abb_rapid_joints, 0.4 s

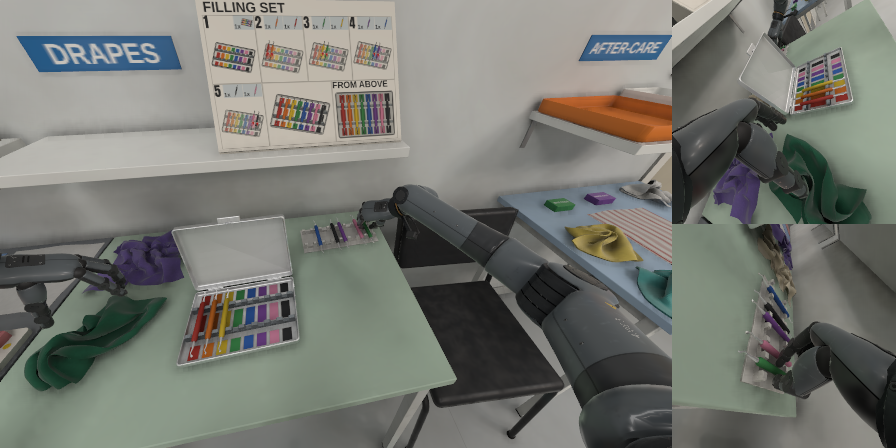R joints 52 46 -44 69 93 -43 -70, 760 -206 811, 50 1 -87, 25 95 16, 3, tips 17 32 124, 25 60 125, 6 44 75, -13 40 66. L joints -3 74 18 106 104 -81 -41, 478 429 911, -1 -1 -100, -58 82 0, 94, tips 17 9 123, 29 -102 125, 6 -102 125, -18 -102 121. Torso joints 555. Base. Head -8 38. Camera 136 -12 1322, 78 -11 -62, -14 -99 0
T_ROB_R: MoveAbsJ [52.2,46.4,-44.3,69.0,92.9,-42.9,-69.8], vmax, fine, tool0;
T_ROB_R: g_MoveTo 3.1;
T_ROB_R: Set_thumb [17.3,32.5,123.5];
T_ROB_R: Set_index [24.7,60.4,125.1];
T_ROB_R: Set_middle [5.6,43.8,74.9];
T_ROB_R: Set_ring [-13.1,40.3,66.3];
T_ROB_L: MoveAbsJ [-3.1,74.1,18.2,106.5,104.0,-81.3,-41.5], vmax, fine, tool0;
T_ROB_L: g_MoveTo 94.2;
T_ROB_L: Set_thumb [16.5,8.6,123.2];
T_ROB_L: Set_index [28.6,-101.7,124.9];
T_ROB_L: Set_middle [5.6,-102.4,124.7];
T_ROB_L: Set_ring [-17.5,-101.9,120.6];
Set_torso [555.0];
Set_base [0.0,0.0,0.0];
Set_head [-8.0,38.1];

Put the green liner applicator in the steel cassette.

T_ROB_R: MoveAbsJ [52.1,46.1,-44.3,68.5,93.0,-42.8,-70.2], vmax, fine, tool0;
T_ROB_R: g_MoveTo 0.0;
T_ROB_R: Set_thumb [16.3,37.5,123.5];
T_ROB_R: Set_index [23.7,54.4,125.1];
T_ROB_R: Set_middle [5.6,44.0,74.1];
T_ROB_R: Set_ring [-13.3,40.3,66.1];
T_ROB_L: g_MoveTo 94.1;
T_ROB_L: Set_thumb [16.6,8.8,123.6];
T_ROB_L: Set_index [28.8,-101.7,124.9];
T_ROB_L: Set_middle [5.6,-102.7,124.7];
T_ROB_L: Set_ring [-17.7,-102.1,120.6];
Set_head [-8.0,38.0];
